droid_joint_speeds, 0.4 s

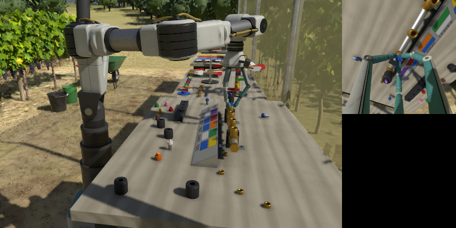R joints 97 40 -87 86 -89 95 57, 582 -150 92, 0 0 -100, -98 19 0, 16, tips 0 -14 200, 12 7 200, -13 7 199. Torso joints 302. Base. Camera 328 -1156 387, 2 95 -31, 100 -2 0

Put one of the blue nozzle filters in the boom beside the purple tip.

[0.01, -0.01, -0.01, 0.00, -0.01, 0.01, -0.01, 0.87, 0.000, -0.011, -0.001, 0.011, 0.005, -0.001, -0.008, 0.004, -0.003, 0.000, 0.000, 0.000, 0.000]
